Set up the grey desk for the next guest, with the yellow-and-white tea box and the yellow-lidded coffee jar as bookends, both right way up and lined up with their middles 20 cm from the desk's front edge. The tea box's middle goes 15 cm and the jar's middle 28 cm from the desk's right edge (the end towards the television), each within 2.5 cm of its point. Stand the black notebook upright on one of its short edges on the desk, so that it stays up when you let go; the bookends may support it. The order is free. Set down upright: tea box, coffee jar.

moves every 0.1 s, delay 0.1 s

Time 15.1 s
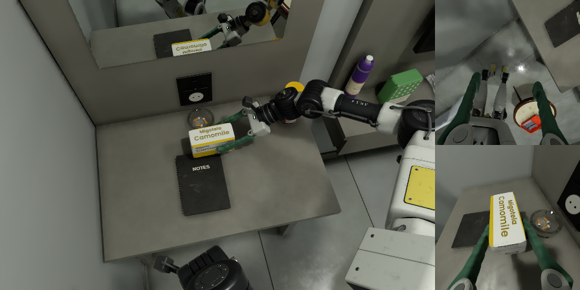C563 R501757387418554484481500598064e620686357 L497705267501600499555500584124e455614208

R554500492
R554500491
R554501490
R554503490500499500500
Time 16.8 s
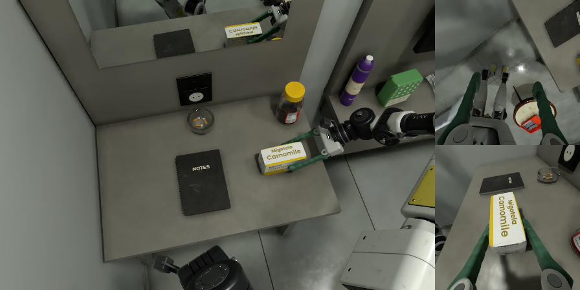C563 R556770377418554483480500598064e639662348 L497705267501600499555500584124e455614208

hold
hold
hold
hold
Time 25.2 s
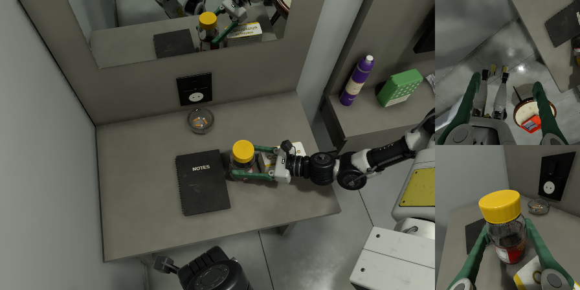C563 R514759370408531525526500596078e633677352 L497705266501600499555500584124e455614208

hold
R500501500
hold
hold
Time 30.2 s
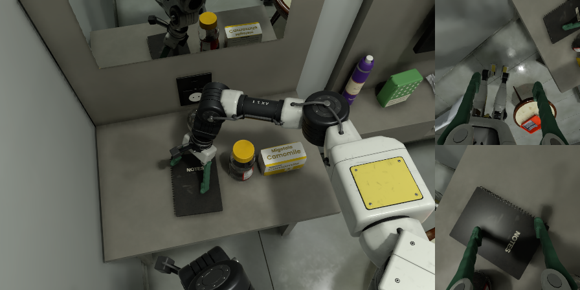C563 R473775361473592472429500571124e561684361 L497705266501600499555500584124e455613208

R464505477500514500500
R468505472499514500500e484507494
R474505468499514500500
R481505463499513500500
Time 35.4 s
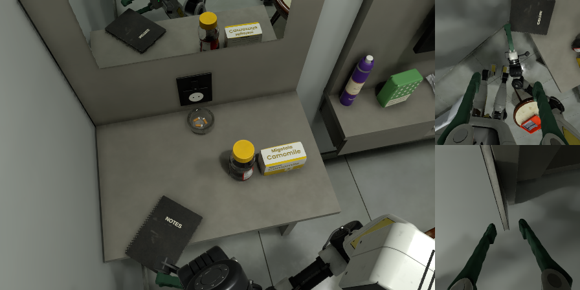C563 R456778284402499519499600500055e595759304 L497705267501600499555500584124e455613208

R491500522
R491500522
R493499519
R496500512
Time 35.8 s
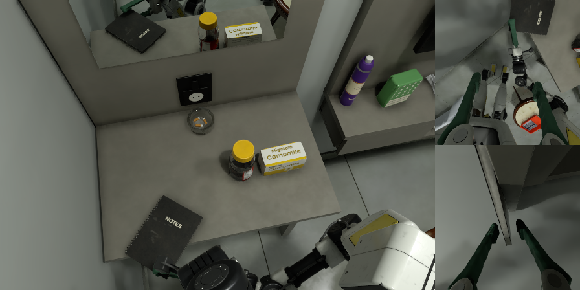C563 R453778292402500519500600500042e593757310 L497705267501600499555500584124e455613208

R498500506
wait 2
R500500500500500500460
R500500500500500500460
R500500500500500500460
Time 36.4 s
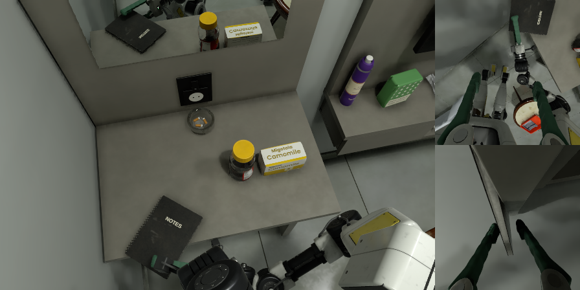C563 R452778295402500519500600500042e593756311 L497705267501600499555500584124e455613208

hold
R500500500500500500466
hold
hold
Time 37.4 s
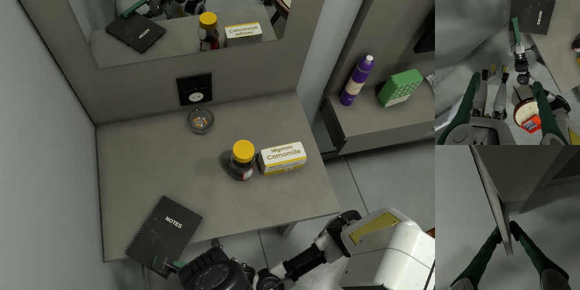C563 R452777295402499519498600498012e593756311 L497705267501600499555500584124e455614208

R525462502492507513500e516503490
R535461500492508514500e522503486
R541463498491507514500e526502484
R545465497491507514500e528501483
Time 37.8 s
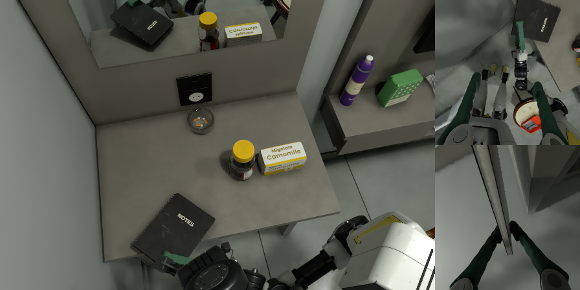C563 R462762296405486529481597487012e600757307 L497705267501600499555500584124e455614208

R547468497492507513500e528500483
R547470500492507514500
R545472504491507515500
R542476509491508515500
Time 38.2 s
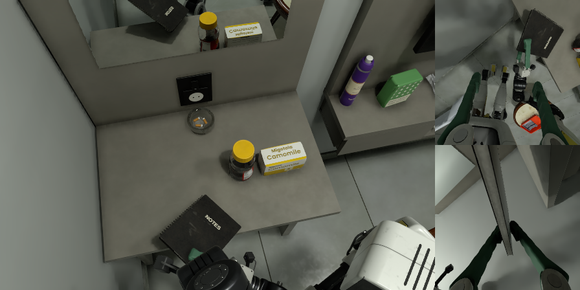C563 R482749296413474541462589476012e612757300 L497705267501600499555500584124e455614208

R539480513491508515500e521499477
R536483517491508515500e521499473
R534484519490508515500e520498469
R532486520490508514500e518498468
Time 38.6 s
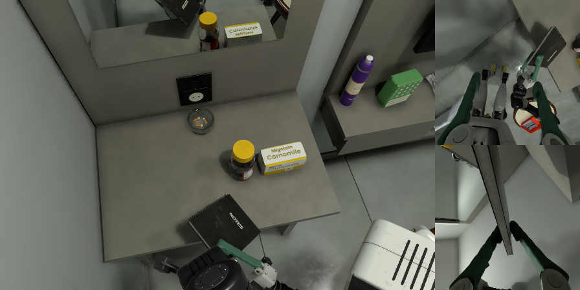C563 R499740301425464555441574469012e622756290 L497705267501600499555500584124e455614208

R531487522490508514500e515498467
R530489523491508514500e512498467
R529490524491508514500e507499472
R528491525490508514500e504499469
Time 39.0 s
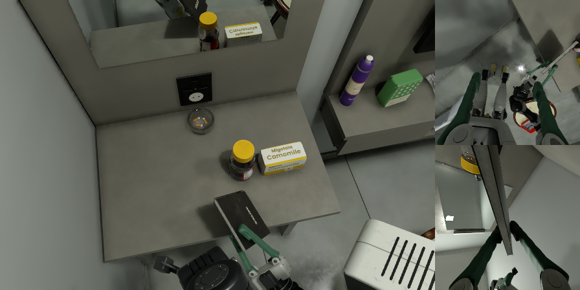C563 R512734310440459569423555466012e629755277 L497705267501600499555500584124e455613208

R527491527490508514500e501500470
R526492527490508514500e498500472
R525493527490508514500e496500470
R525493527490508514500
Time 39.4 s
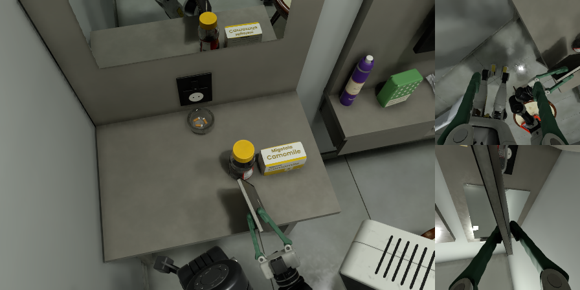C563 R524731322457460581411532469012e630754265 L497705267501600499555500584124e455614208

R524494526490508514500
R521495524491507512500e490503482
R517496521493506510500e491502479
R512497515495504507500e493501485
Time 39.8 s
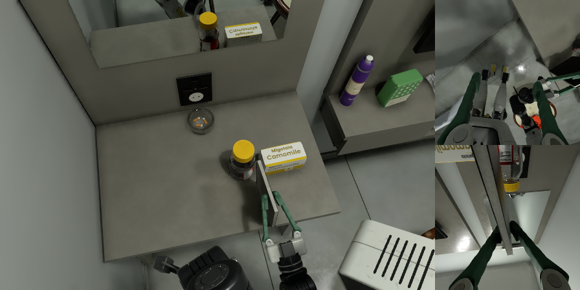C563 R534729333475466591403509476012e627755256 L497705267501600499555500584124e455614208

R508497510497502505500
R504498505498501503500
hold
hold
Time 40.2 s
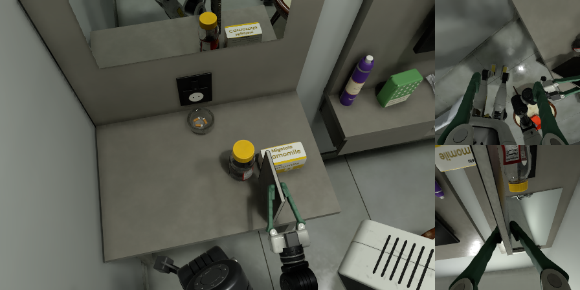C563 R538728338481470593402500480012e625755252 L497705267501600499555500584124e455613208

R500499499501500500500
hold
R500500502
R498500509
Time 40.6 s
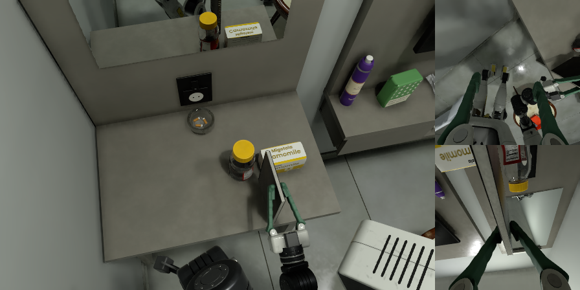C563 R538728338481470593402499480012e625755251 L497705267501600499555500584124e455613208

R496499518
R494499527
R493500533
R493500535
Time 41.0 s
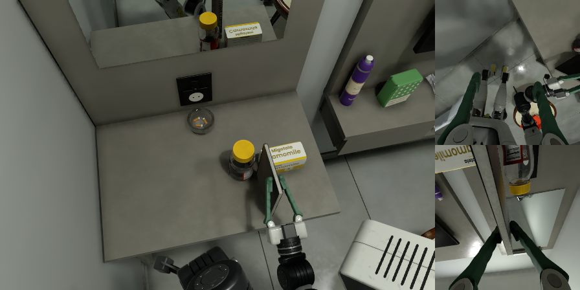C563 R537728345481469593402499480012e623757257 L497705266501600499555500584124e455613208

R493499535
R493499534
R493501532
R495505523e494502519
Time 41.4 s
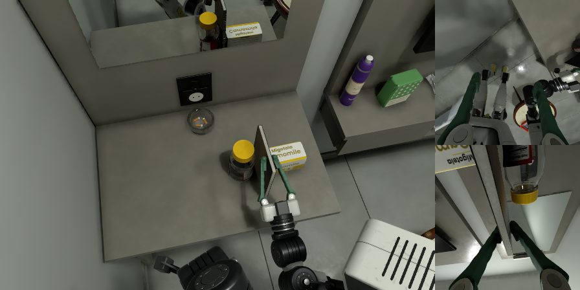C563 R533728360481469593402499480012e618760268 L497705267501600499555500584124e455613208

R498508514e497501510
R499509506e496502493
R500508501e494502481
R500505499e496501485
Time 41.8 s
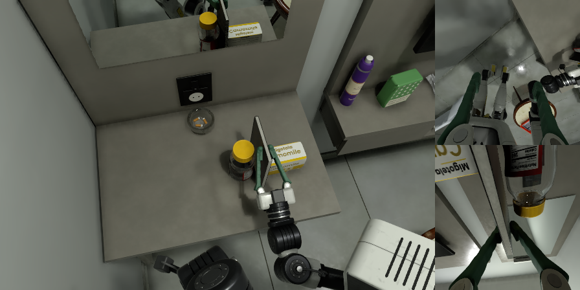C563 R532731368481469593402499480012e616761271 L497705267501600499555500584124e455614208

hold
hold
R500500500500500500528
hold
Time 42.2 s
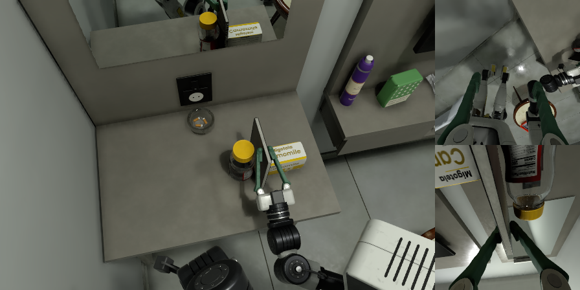C563 R532732367481469593402499480012e615761267 L497705267501600499555500584124e455613208

hold
hold
hold
hold
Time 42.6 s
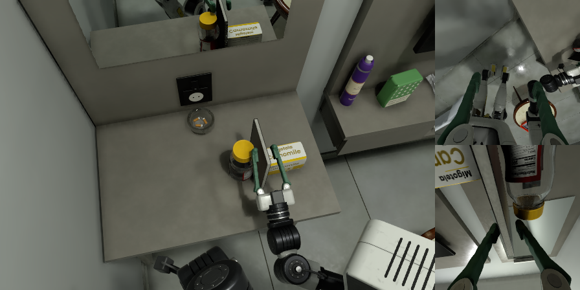C563 R532732367481469593402499480040e615761267 L497705266501600499555500584124e455614208

hold
hold
R500491501500500500530
R500481502
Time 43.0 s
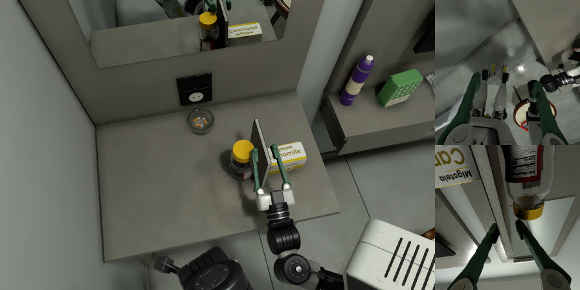C563 R532732367481470593402500480040e615761267 L497705266501600499555500584124e455614208

R499468503
R499459504
R499454505e487503515
R499456505e484504517
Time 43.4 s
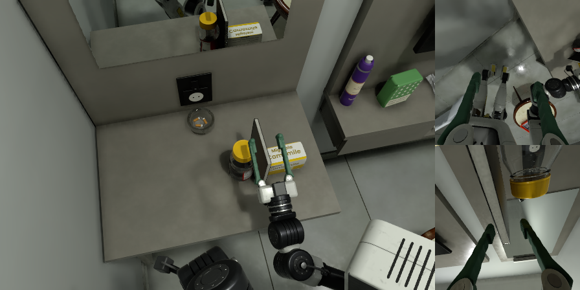C563 R532717369481470593402499480068e612762270 L497705266501600499555500584124e455614208

R499462505e483504514
R500469504e484503511
R500478502
R500486501
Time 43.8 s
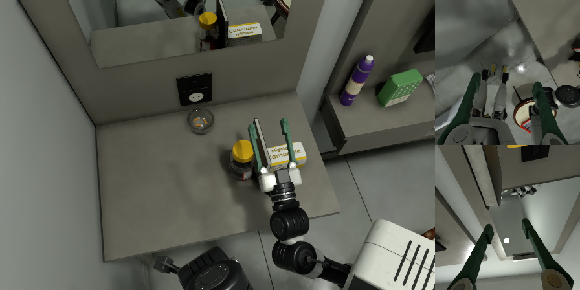C563 R531702371481470593402500480070e605764276 L497705267501600499555500584124e455613208

hold
R500498500
hold
hold
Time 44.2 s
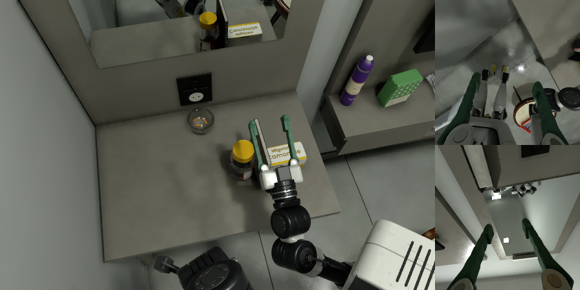C563 R531699371481470593402500480070e603764277 L497705267501600499555500584124e455614208

hold
hold
hold
hold
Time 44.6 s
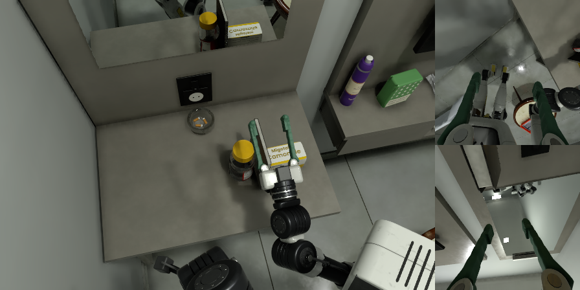C563 R531699371481469593402499480070e603764277 L497705267501600499555500584124e455614208

hold
hold
hold
hold
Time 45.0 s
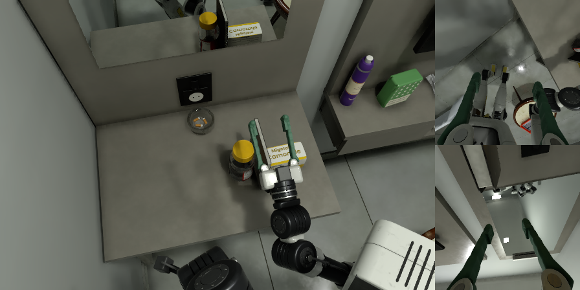C563 R531699371481469593402499480070e603764277 L497705267501600499555500584124e455614208

done
